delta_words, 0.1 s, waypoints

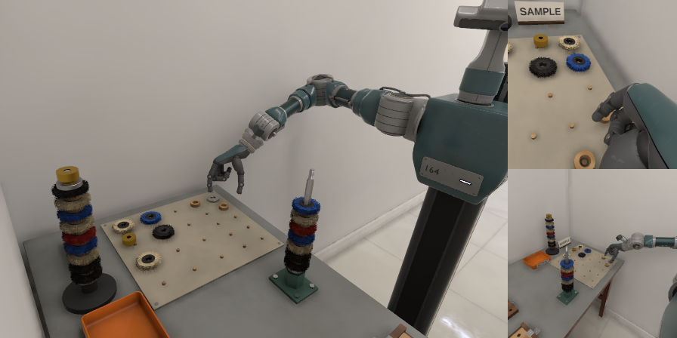R -51 465 837, 1 91 -42, -100 1 0, 47, tips 15 4 124, 15 89 126, 6 44 74, -10 40 66, -21 39 59. Base. Camera 535, 3 43 90, 100 -8 0

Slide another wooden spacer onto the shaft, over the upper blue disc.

R left 3 down 24 away 5 tipaway 0 open 1t500501500i500500500m500500500r500500500l499500500 B500500500
